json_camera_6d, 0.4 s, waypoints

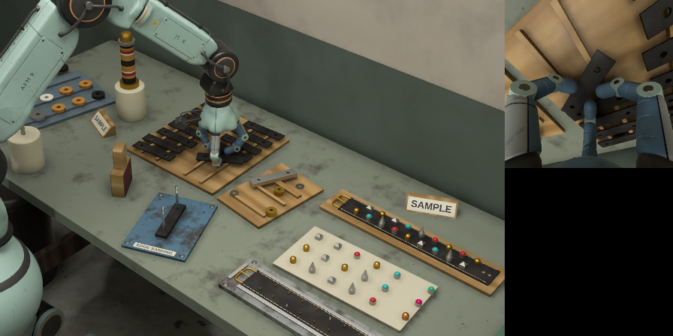R -74 -26 1949, 0 82 58, 16 -57 80, 25, tips 0 -25 133, 15 11 131, -15 11 131. Base. Camera 1133, 2 -81 -58
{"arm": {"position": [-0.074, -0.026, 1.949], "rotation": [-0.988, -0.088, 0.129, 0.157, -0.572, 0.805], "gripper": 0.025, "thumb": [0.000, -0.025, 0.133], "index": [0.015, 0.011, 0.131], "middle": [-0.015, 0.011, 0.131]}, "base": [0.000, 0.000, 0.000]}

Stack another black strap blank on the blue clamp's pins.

{"arm": {"position": [-0.074, -0.031, 1.944], "rotation": [-0.988, -0.088, 0.129, 0.157, -0.572, 0.805], "gripper": 0.010, "thumb": [0.000, -0.020, 0.131], "index": [0.013, 0.008, 0.130], "middle": [-0.014, 0.008, 0.130]}, "base": [0.000, 0.000, 0.000]}
